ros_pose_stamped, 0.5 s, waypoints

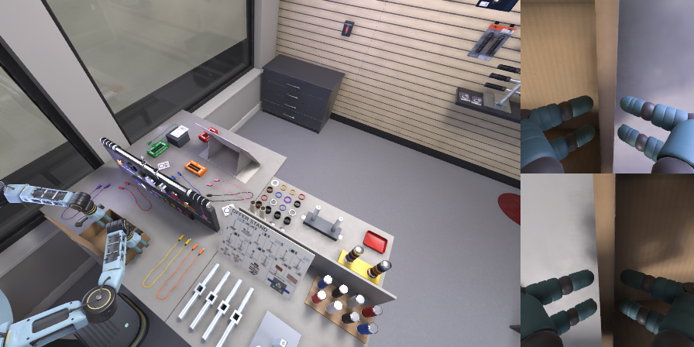R 502 -133 813, 0 0 -100, -3 100 0, 25, tips 19 -20 108, 19 21 108, -19 21 109, -19 -19 107. L 490 127 811, 0 -1 -100, -3 100 -1, 25, tips 19 20 108, 19 -22 108, -19 -21 108, -19 19 108. Base. Camera 481 -839 1930, 53 31 -79, 53 -85 3
right_pose: {position: {x: 0.5018, y: -0.1332, z: 0.8133}, orientation: {x: -0.017, y: 1.000, z: -0.001, w: 0.000}}
right_gripper: {position: 0.0249}
right_thumb: {thumb_x: 0.0185, thumb_y: -0.0204, thumb_z: 0.1077}
right_index: {index_x: 0.0186, index_y: 0.0207, index_z: 0.1083}
right_middle: {middle_x: -0.0186, middle_y: 0.0210, middle_z: 0.1088}
right_ring: {ring_x: -0.0186, ring_y: -0.0192, ring_z: 0.1072}
left_pose: {position: {x: 0.4904, y: 0.1269, z: 0.8106}, orientation: {x: 0.016, y: -1.000, z: 0.005, w: 0.001}}
left_gripper: {position: 0.0254}
left_thumb: {thumb_x: 0.0186, thumb_y: 0.0201, thumb_z: 0.1084}
left_index: {index_x: 0.0186, index_y: -0.0215, index_z: 0.1085}
left_middle: {middle_x: -0.0186, middle_y: -0.0212, middle_z: 0.1081}
left_ring: {ring_x: -0.0186, ring_y: 0.0194, ring_z: 0.1081}
base: {forward: 0.0000, left: 0.0000, turn_left: 0.000}

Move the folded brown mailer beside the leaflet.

right_pose: {position: {x: 0.5014, y: -0.1484, z: 0.9169}, orientation: {x: -0.018, y: 1.000, z: -0.001, w: -0.001}}
right_gripper: {position: 0.0365}
right_thumb: {thumb_x: 0.0185, thumb_y: -0.0265, thumb_z: 0.1107}
right_index: {index_x: 0.0186, index_y: 0.0263, index_z: 0.1102}
right_middle: {middle_x: -0.0186, middle_y: 0.0265, middle_z: 0.1102}
right_ring: {ring_x: -0.0186, ring_y: -0.0260, ring_z: 0.1107}
left_pose: {position: {x: 0.4913, y: 0.1282, z: 0.8987}, orientation: {x: 0.016, y: -1.000, z: 0.005, w: 0.002}}
left_gripper: {position: 0.0365}
left_thumb: {thumb_x: 0.0186, thumb_y: 0.0263, thumb_z: 0.1105}
left_index: {index_x: 0.0186, index_y: -0.0261, index_z: 0.1103}
left_middle: {middle_x: -0.0186, middle_y: -0.0258, middle_z: 0.1109}
left_ring: {ring_x: -0.0186, ring_y: 0.0269, ring_z: 0.1105}
